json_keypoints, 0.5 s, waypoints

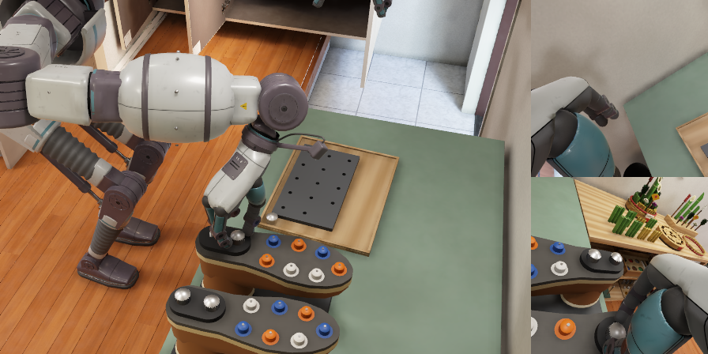R 672 -614 198, 1 0 -100, -61 -79 0, 13, tips 24 35 153, 24 80 155, 9 55 79. L 761 -24 346, 0 0 -100, -100 0 0, 119, tips 22 14 152, 30 -130 154, 6 -130 154. Base. Camera 922 -1332 1052, -19 70 -69, 97 26 0
{"right": {"points": [670.9, -613.5, 318.1, 682.0, -600.8, 198.1, 662.2, -626.6, 198.0], "thumb": [23.7, 34.7, 153.4], "index": [23.6, 79.9, 154.6], "middle": [8.7, 55.4, 78.6]}, "left": {"points": [761.4, -23.8, 465.6, 691.6, -23.9, 345.7, 830.6, -23.8, 345.4], "thumb": [21.5, 13.6, 151.9], "index": [29.9, -129.7, 153.6], "middle": [5.8, -130.2, 154.5]}, "base": [0.0, 0.0, 0.000]}

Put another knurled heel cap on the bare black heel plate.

{"right": {"points": [670.8, -616.2, 321.7, 666.4, -600.0, 201.7, 678.4, -631.5, 201.8], "thumb": [22.9, 34.6, 152.4], "index": [22.8, 81.8, 154.6], "middle": [8.6, 55.4, 78.5]}, "left": {"points": [760.3, -24.3, 466.0, 690.6, -24.2, 346.1, 829.6, -24.2, 345.8]}, "base": [0.0, 0.1, 0.000]}
